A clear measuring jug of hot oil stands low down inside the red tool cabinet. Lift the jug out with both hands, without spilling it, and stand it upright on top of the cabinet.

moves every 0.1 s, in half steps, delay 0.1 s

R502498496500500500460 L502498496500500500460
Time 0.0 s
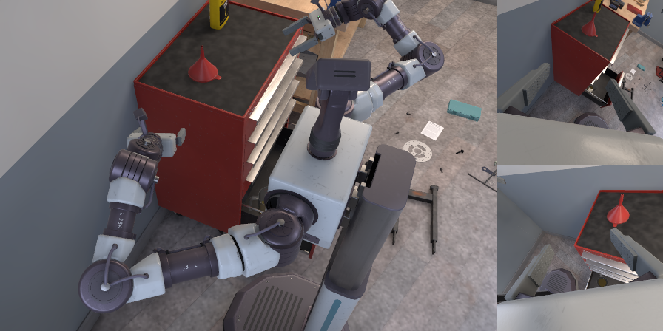C551 R543718555416552488487502599104e640704517 L453722456504553585600496498104e443705339

R503502499499502497460 L506500501498500499460
R504506502498504490460 L516504509496500498460
R503514508497508481500 L529510524493502497460
R505522513494512473500 L539514535491502496461
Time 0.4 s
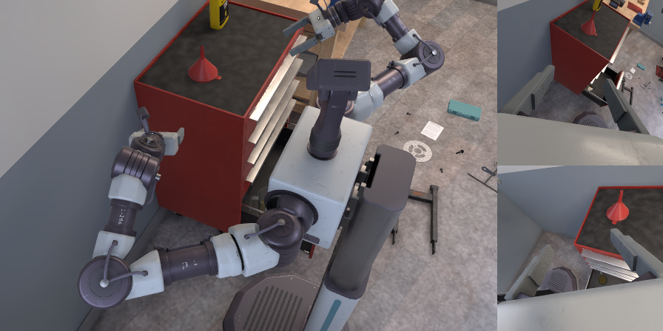C551 R543720556419557489490504599100e639701518 L456723458505555584600495497078e441704343

R504530517494514469460 L551516544490502493500
R505534518494516465460e472440519 L559520550488502493500
R505536519496516463461e469432517 L564522554488502493500
R505538519496518463500e462428516 L569522558488504493500
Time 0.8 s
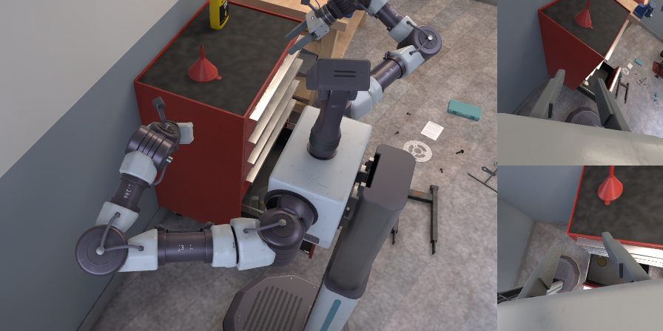C551 R544727560434575494503510599066e634690521 L467727469509561579599490496048e438700359

R504540521497518466500e459438519 L573524562490506493500
R504544521499520467500e456446520 L580528567491506492500
R501544522502520470500e456454520 L584530572494508493500
R500544524503518473500e457466523 L586530574496508494500
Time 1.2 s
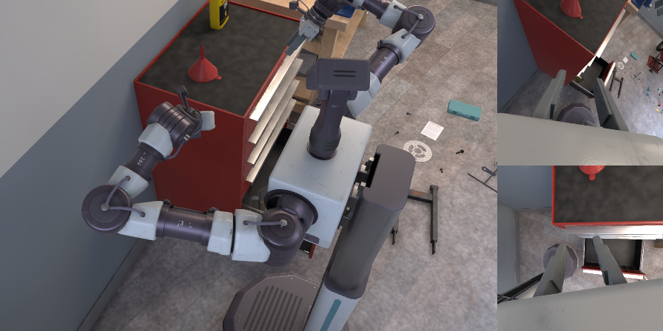C551 R544737566455589502520508598045e626678525 L485734485517566573598483492048e439698382

R501544522505518478500 L586530574498510495500
R499544522507518483500 L584532573502510494500
R500544520509518489500 L584532573506512496500
R501542518511516494500 L586534574510514498500
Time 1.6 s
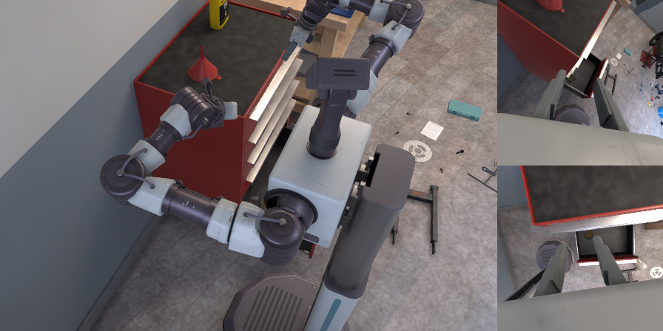C551 R544746571465593509531502595045e620677529 L500740499524565572597480486048e444703402

R502542516513516501500 L586534574512514498500
R506540516515516506500 L584534572515516500500
R509538515516516513500 L583536571519518502500
R512536512515516520500 L583538571521520502500
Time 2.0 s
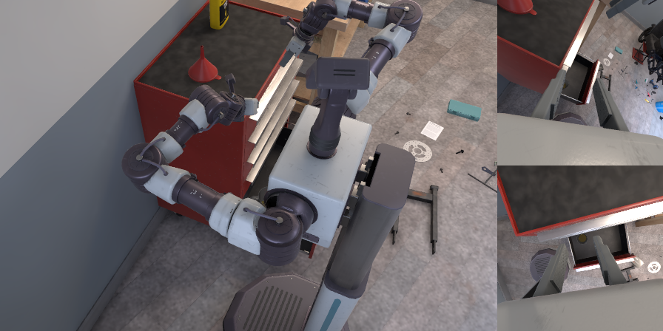C551 R545755575464591522542495591045e623681529 L517748515533559574595482473048e452715417

R516532509517516527500 L582538568524520504500
R521528507516516533500 L575536563526520505500
R523522503515514535500 L568534554527520507500
R525516502513510534500 L559528545525518507500
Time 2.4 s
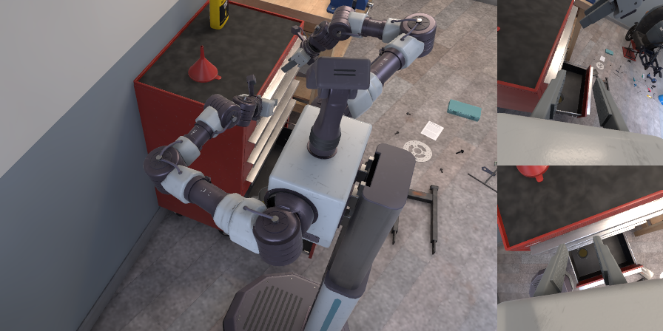C551 R549762577448577538554496584045e635687519 L535756530543546578589493455048e462729426

R523510501511508531500 L546524535524514506500
R518506499507506525500 L531518524517510505500
R512502497504504515500 L516510513512506503500
hold
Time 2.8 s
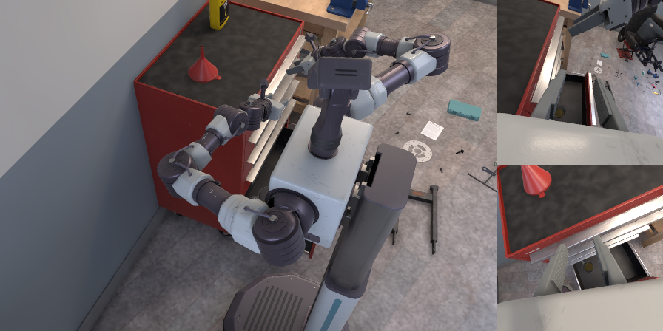C551 R552763577439566543558500582045e643694510 L541760535547539579586500449048e467736429

hold
hold
hold
hold
hold
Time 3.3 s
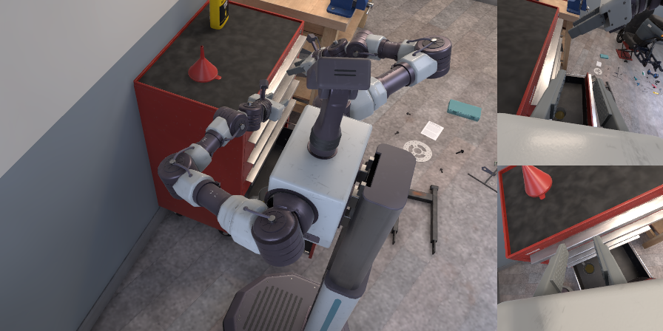C551 R552763577439566543557500582045e643695510 L541760534547539579586500449048e467736429

R502496496 L504498495
R502496494
L502496494
hold
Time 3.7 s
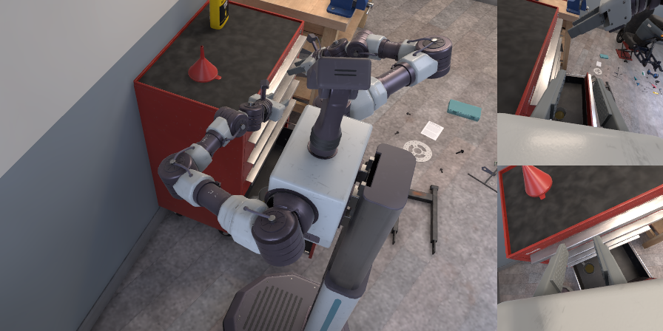C551 R552763577439566543557500582045e643694510 L541760534547539579586500449048e467736429

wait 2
L501500498
R501502498 L502504496
R502508496e500518500 L502510496e500504504
R502518496e500528500 L502518496e500512504
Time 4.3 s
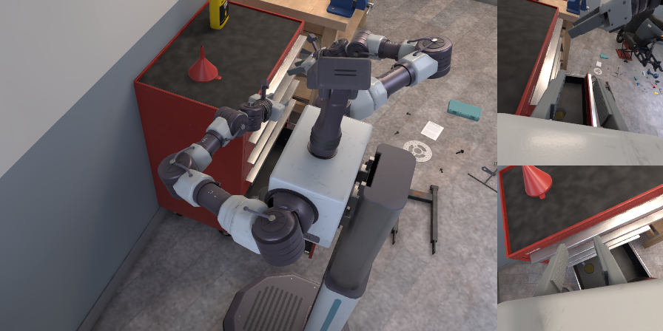C551 R552764577439567543557500582045e643696510 L541760534547539579586500449048e467737429

R501526498e500534500 L501526498e502524505
R501532498e499536502 L501530498e503534503
R501540498e499544502 L501540498e503542503
R502546496e499550502 L502546496e504548502
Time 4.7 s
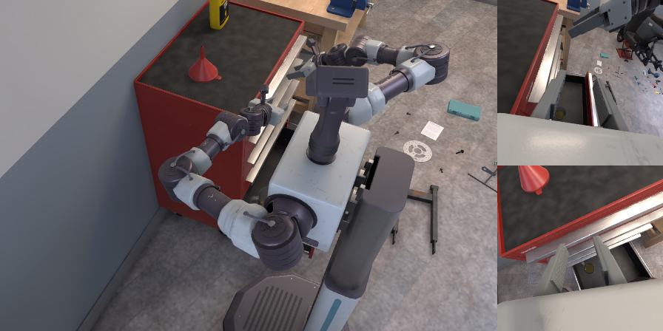C551 R552771577439566543557500582045e644703510 L541768534547539579586500449048e467743429

R502554496e498552504 L502554496e504552502
R502554496e498552504 L502554496e504552502
R501548498502500501500e498552504 L501550498e504550502
R499542497e499546502 L499544497e504546502
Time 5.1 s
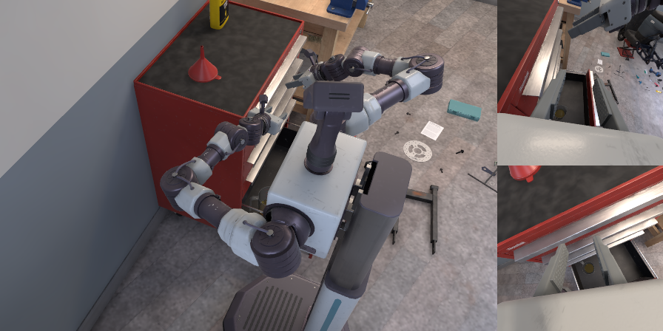C551 R552781577439566543557500582045e644714510 L541778534547539579586500449048e467754429

R500542496e498544504 L500544496e504544502
R502536496e498540504 L502536496e503538503
R501534498e499540502 L502534496e502536505
R501538498e498542504 L501538498e502540505
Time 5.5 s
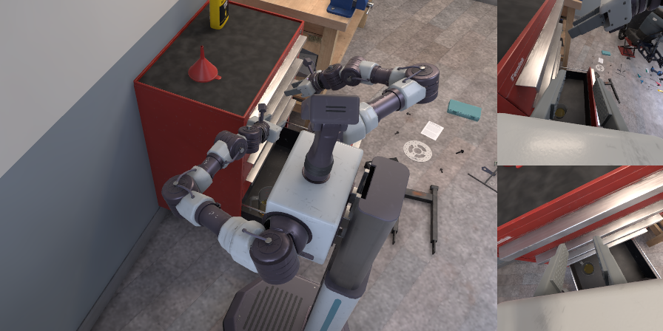C551 R552790577439566543557500582045e644722510 L541786534547539579586500449048e467762429

R501544498e498548504 L501546498e503546503
R501542498e499546502 L501542498e503544503
R502544496e499548502 L502544496e503546503
R502544496e499548502 L502544496e503546503
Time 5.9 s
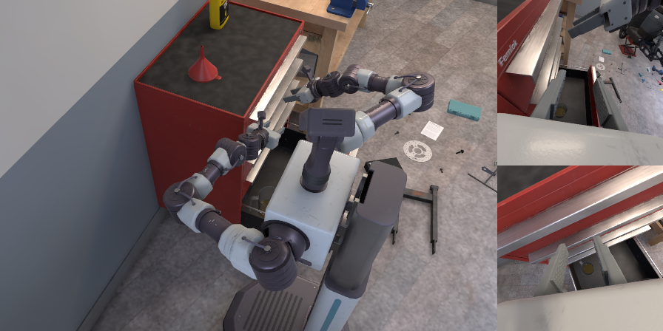C551 R552800577439566543557500582045e644731510 L541797534547539579586500449048e467772429

R502546496e498550504 L502548496e504548502
R501540498e498544504 L501540498e503542503
R501542498e498544504 L501542498e503544503
R501540498e498544504 L501540498e503544503
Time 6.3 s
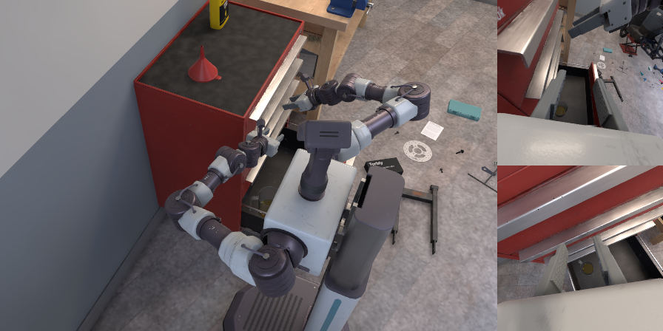C551 R552809577439566543557500582045e644740510 L541806534547539579586500449048e467781429

R501540498e498544504 L502540496e503542503
R501540498e498544504 L502540496e503542503
R502540496e499544502 L502542496e503542503
R502540496e499544502 L501542498e503542503
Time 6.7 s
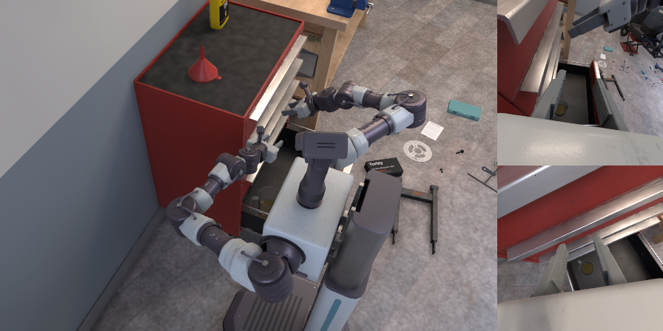C551 R552817577439566543557500582045e644749510 L541814534547539579586500449048e467790429

R499538497e499542502 L501538498e503540503
R501540498e498544504 L501540498e503542503
R501540498e498544504 L501540498e503542503
R501538498e499542502 L501540498e503542503
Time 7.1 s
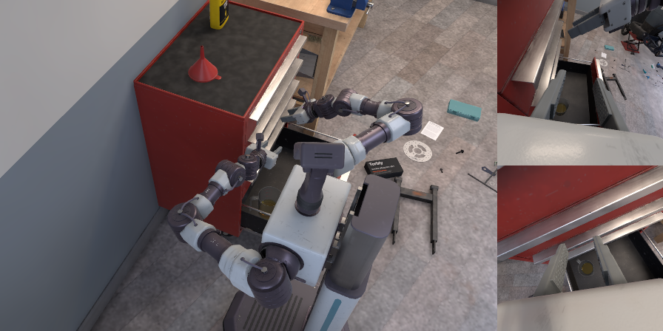C551 R552826577439566543557500582045e644758510 L541822534547539579586500449048e467798429

R501542498e498544504 L502542496e503544503
R501542498e499546502 L502542496e503544503
R501544498e499548502 L501544498e503546503
R501542498e499548502 L501544498e503546503
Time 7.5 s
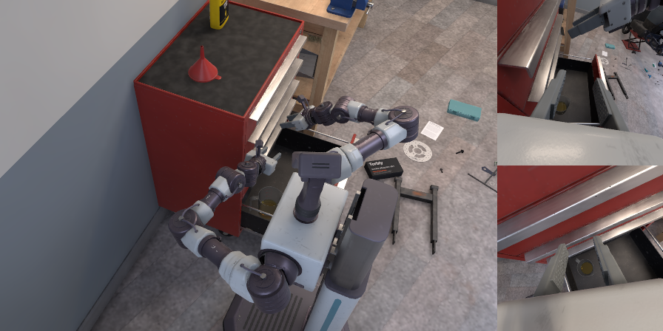C551 R552836577439566543557500582045e644767510 L541832534547539579586500449048e467807429

R502542496e499546502 L501542498e503544503
R501536498e499542502 L501536498e501540503
R501528498e500538500 L501528498e500534504
R501520498e499528502 L501520498e500524504
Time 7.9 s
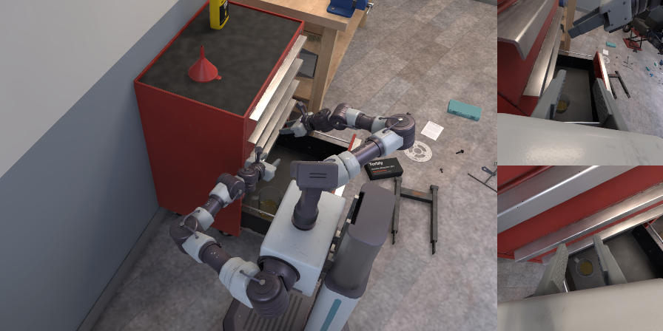C551 R552843577439566543557500582045e644776510 L541840534547539579586500449048e467816429

R499510497e499516502 L501510498e501514503
R501502498 Le502506501
hold
hold
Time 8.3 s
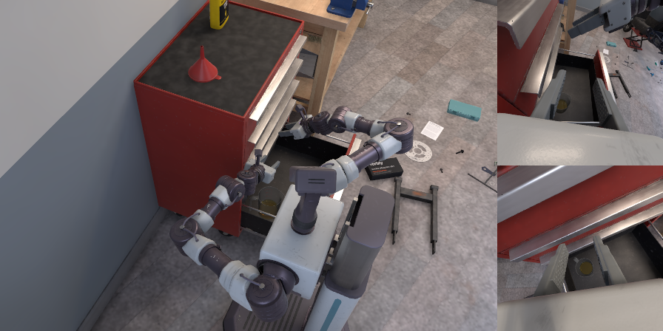C551 R552845577439566543557500582045e644777509 L541842534547539579586500449048e467818429

hold
R501500498 L499502497
R501504498 L499504497
R499510497e499514502 L501510498e501510503
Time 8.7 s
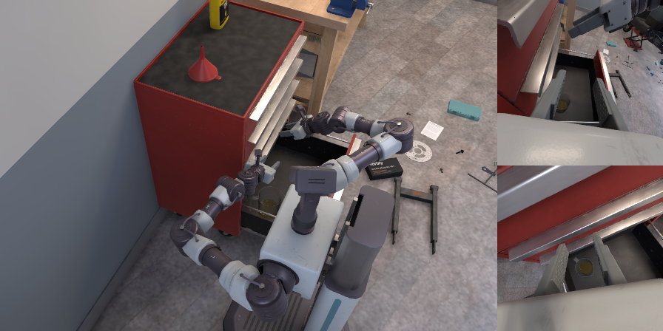C551 R552846577439566543557500582045e644778510 L541842534547539579586500449048e467818429

R499518497e499524502 L501518498e503520503
R501526498e499532502 L501528498e503530503
R501532498e499536502 L501532498e503536503
R501540498e499544502 L502542496e503542503
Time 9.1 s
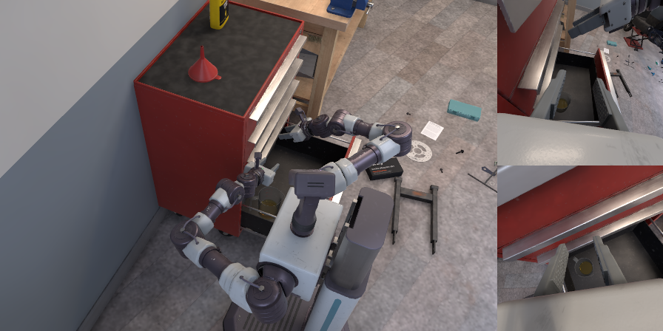C551 R552851577439566543557500582045e644783510 L541848534547539579586500449048e467823429

R501548498e498548504 L501548498e504548502
R501554498e498550506 L501554498e504550500
R501548498e498546504 L501548498e504548502
R501544498e499548502 L501546498e504546502
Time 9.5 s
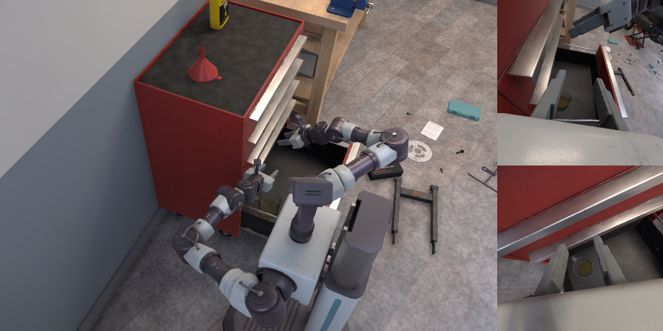C551 R552862577439566543557500582045e644793510 L541858534547539579586500449048e467833429

R501538498e499544502 L501540498e503542503
R501538498e499542502 L502540496e503540503
R501538498e499540502 L502536496e501540503
R501540498e499544502 L501540498e501542503
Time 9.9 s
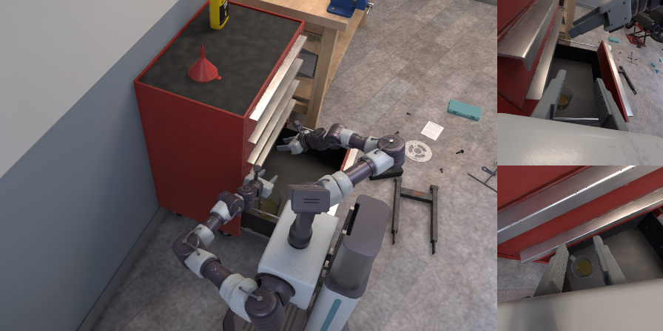C551 R552870577439566543557500582045e644801510 L541867534547539579586500449048e467842429

R501542498e499546502 L501544498e503544503
R501542498e499546502 L501544498e503544503
R501544498e499546502 L501542498e504546502
R501542498e499546502 L501542498e504544502
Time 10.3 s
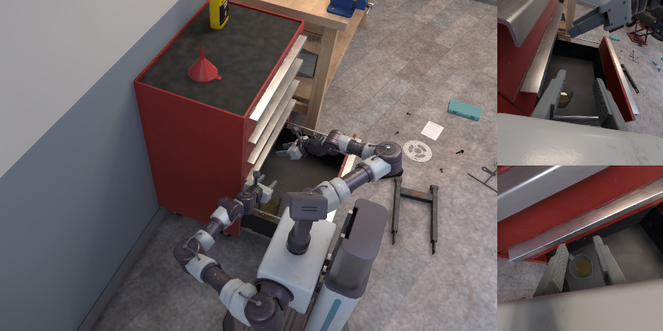C551 R552879577439566543557500582045e644811510 L541876534547539579586500449048e467851429

R499536497e499540502 L501538498e501540503
R499538497e499542502 L501540498e501542503
R501544498e499546502 L501544498e501546503
R501548498e499550502 L501548498e504548502
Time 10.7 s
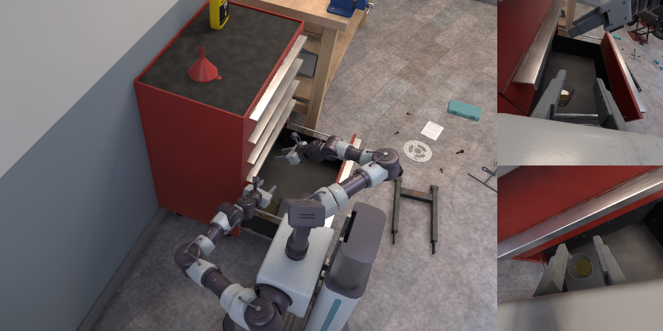C551 R552888577439566543557500582045e644819510 L541885534547539579586500449048e467860429

R501540498e499546502 L501540498e501542503
R501540498e499546502 L501540498e501544503
R501542498e499548502 L501542498e501546503
R501546498e499548502 L500546500e504548502
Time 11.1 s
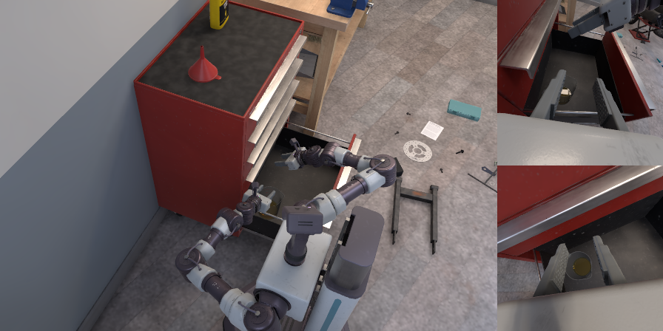C551 R552899577439566543557500582045e644829510 L541895534547539579586500449048e467869429

R500540500e499544502 L500540500e502542501
R501540498e498544504 L501542498e502542501
R501538498e499542502 L501540498e501540503
R501542498e499544502 L501542498e502544501
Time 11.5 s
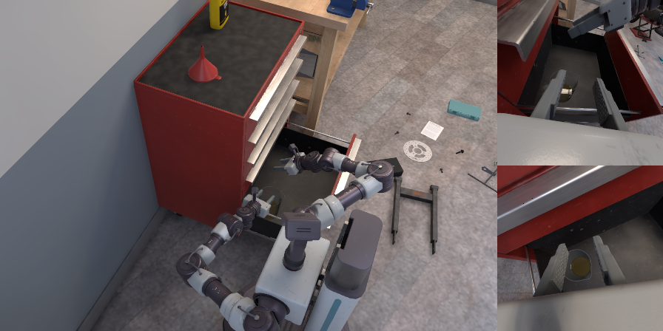C551 R552906577439566543557500582045e644838510 L541903534547539579586500449048e467878429

R500542500e498544504 L501540498e502544501
R500540500e498542504 L501540498e502542501
R501536498e499540502 L501536498e501538503
R501534498e500540500 L501536498e501538503
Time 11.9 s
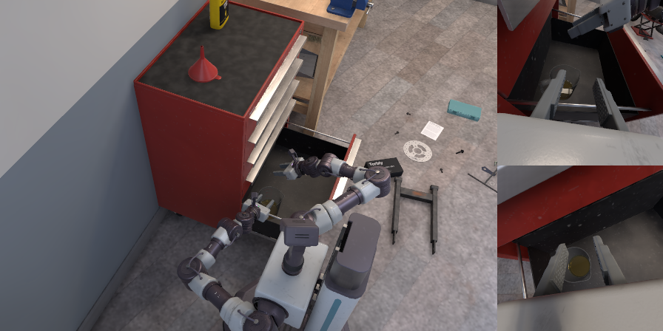C551 R552916577439566543557500582045e644846510 L541912534547539579586500449048e467886429

R501538498e499542502 L501540498e501542503
R501542498e499544502 L500542500e502544501
R501540498e499542502 L500540500e501542503
R500532500e500542500 L501532498e501538503
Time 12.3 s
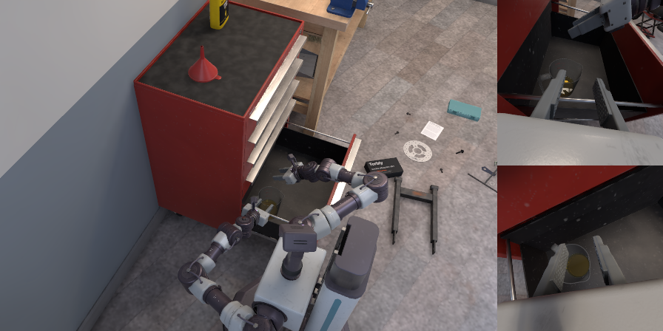C551 R552923577439566543557500582045e644854510 L541920534547539579586500449048e467895429

R500526500e500536500 L501526498e498532504
R501518498e500526500 L501518498e499524502
R501510498e499514502 L500510500e501512503
Le502504501
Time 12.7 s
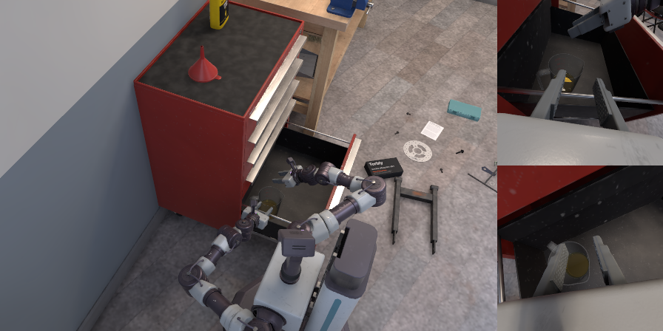C551 R552927577439566543557500582045e644860509 L541924534547539579586500449048e467900429

hold
hold
hold
R498514499
R497534501500502500500
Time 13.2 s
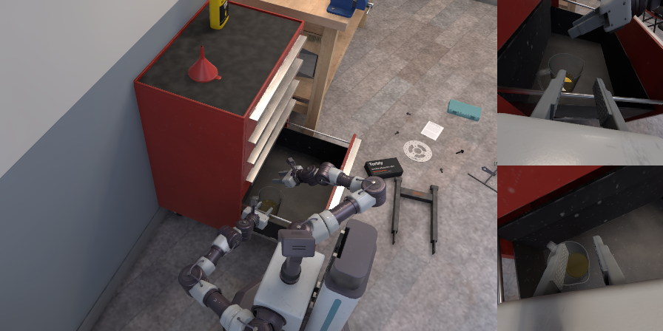C551 R552929577439566543557500582045e644860510 L541924534547539579586500449048e467900429

R497556501
R497566501
R500570500499500502500
R500568500e493540517
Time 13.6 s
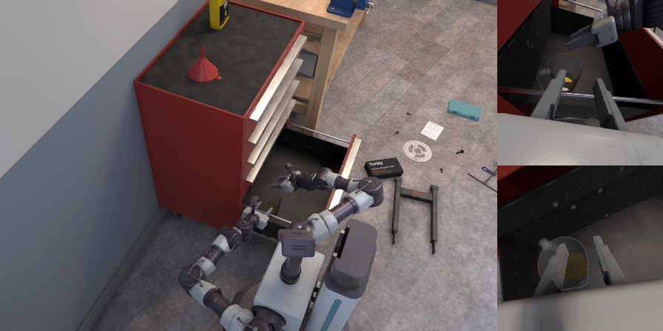C551 R552941577439566544558500581045e642866514 L541924534547539579586500449048e467900429

R501560498e494536513
R501548498e492528514
R501534498e493522510
R501522498
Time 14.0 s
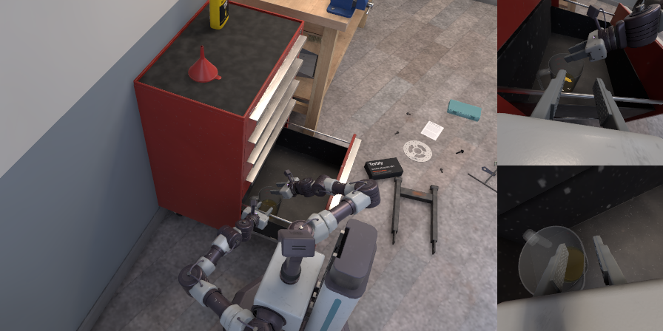C551 R552952577438566543558501581045e641872516 L541924534547539579586500449048e467900429

R501512498
hold
hold
R500498500500500500460
R500498500500500500460
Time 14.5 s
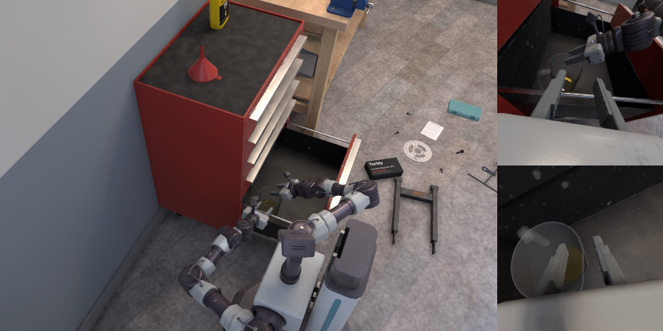C551 R552954577439566543558501581045e641873516 L541924534547539579586500449048e467900429

R501498498500500500460
R501498498501500498461
hold
R500496500500500500500
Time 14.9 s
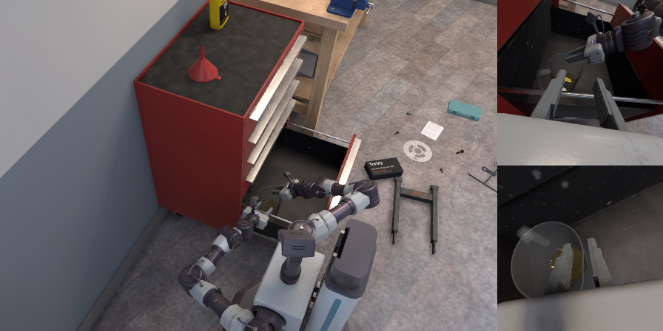C551 R552954577439566544558500581018e641873516 L541924534547539579586500449048e467900429

hold
hold
hold
hold
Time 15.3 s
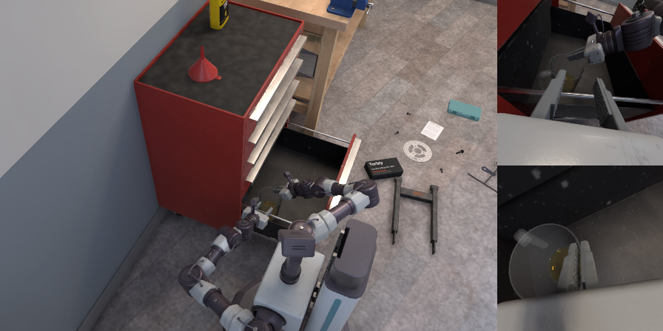C551 R552954577439566543558500581006e641873516 L541924534547539579586500449048e467900429

hold
hold
hold
hold
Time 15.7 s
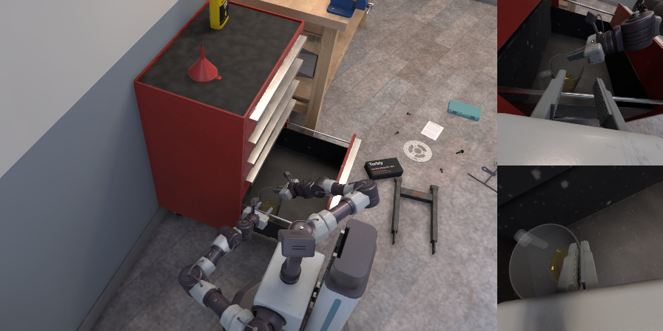C551 R552954577439566543558500581006e641873516 L541924534547539579586500449048e467900429

R498496499
R497496501
hold
hold
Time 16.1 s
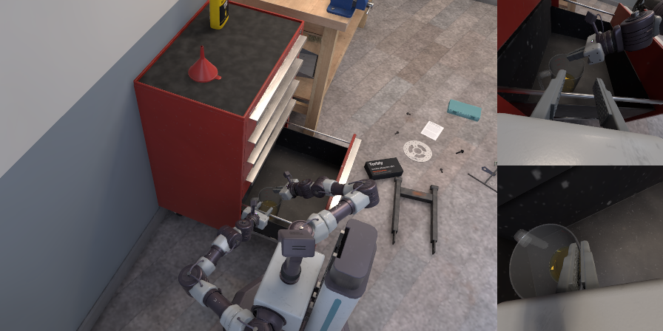C551 R551954577439567543558500582006e640873517 L541924534547539579586500449048e467900429

hold
R501496498502496501500
R502496494502492501500
R504496491500486500500 L501498498
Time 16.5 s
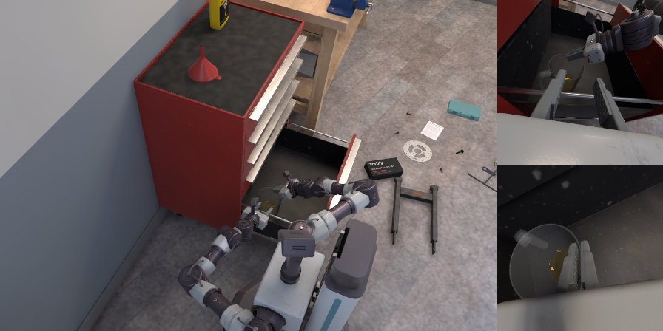C551 R551954577438566542557500582006e640873516 L541924534547539579586500449048e467900429

R505496489500480500500
R502496490500478500500
R502496490500476500500
R500496489502476501500
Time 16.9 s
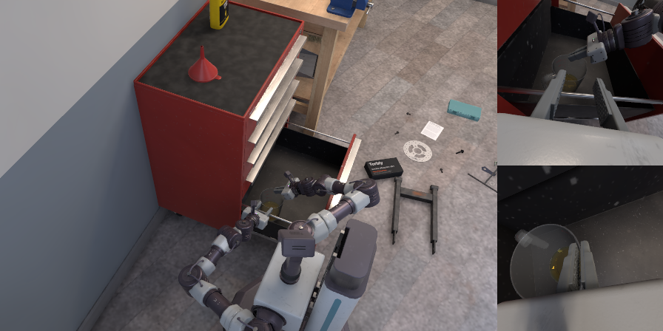C551 R552954575433566533545501589006e640871517 L541924534547539579586500449048e467900429

R501498487502476501500
R499498487501476498500
R498498488501476498500
R498498490500476500500e489498515
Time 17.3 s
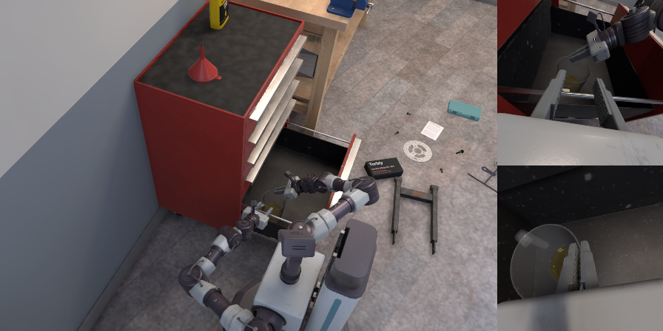C551 R552954573428566521529501596006e638869519 L541924534547539579586500449048e467900429

R498498488500476500500e490504513
R498496490502476501500e487498516
R496496489502476501500e483498519
R496498489502476501500
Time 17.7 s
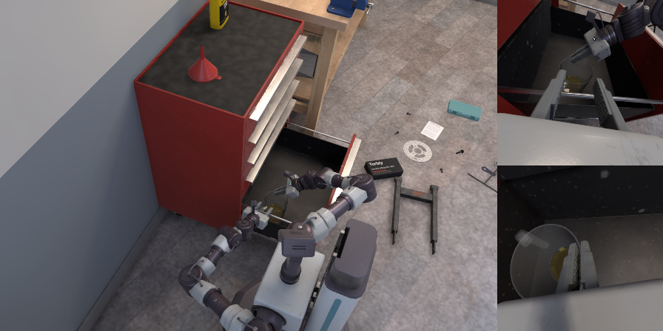C551 R551954571425566509512501599006e636869522 L541925534547539579586500449048e467900429

R496498489503478499500
R496498489501478498500
R496498489500476500500
R493498491500476500500
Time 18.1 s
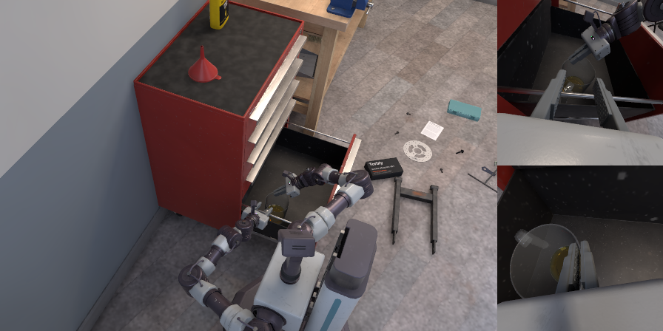C551 R550954569425566495493500600006e632867526 L541924534547539579586500449048e467900429

R495498491500478500500
R494498493502482501500
R498498495502488501500
R499498497
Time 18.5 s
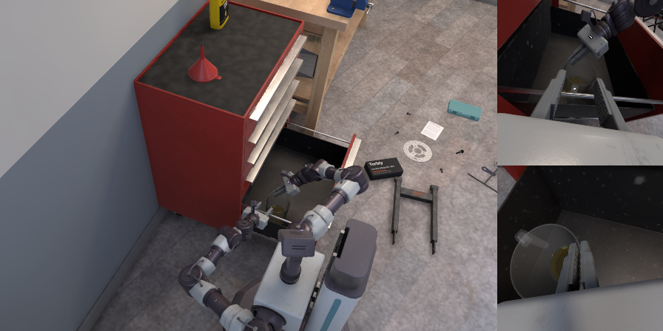C551 R549954568426566486482501598006e628867530 L541924534547539579586500449048e467900429

R501498498
R500498500502498501500
hold
hold
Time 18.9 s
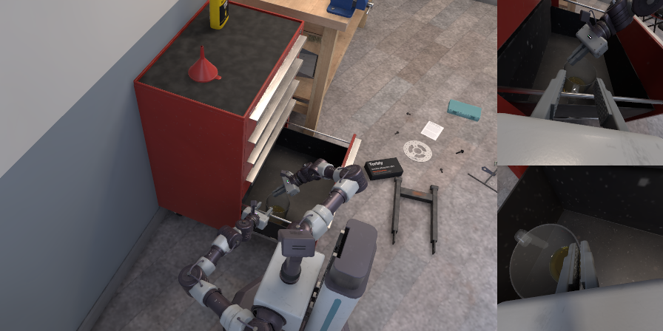C551 R549954567427566484480500598006e628867530 L541924534547539579586500449048e467900429

R501478498494500499500
R500456496487500499500
R499426497485500500500
R499412497483500499500 L501498498
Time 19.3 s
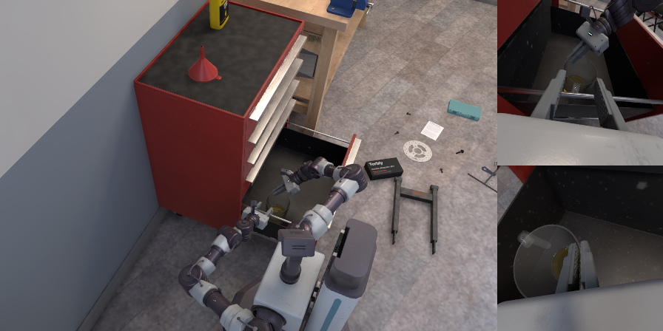C551 R549949567427566481480506598006e628864530 L541925534547539579586500449048e467900429

R498418499489500500500 L504508506
R498438499e503486493 L511520516500498500500
R498466499 L516530524
R498484499 L517536527499496502500
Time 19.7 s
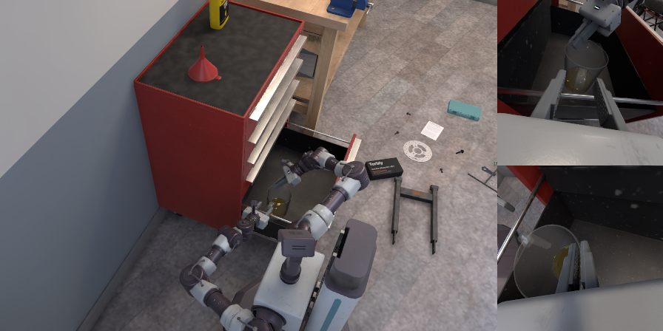C551 R549935567428565477480511597006e629860528 L543927536546539580587500450048e470902431

L516530524
L511520516
R501496498497500501500 L506508507500498500500
hold
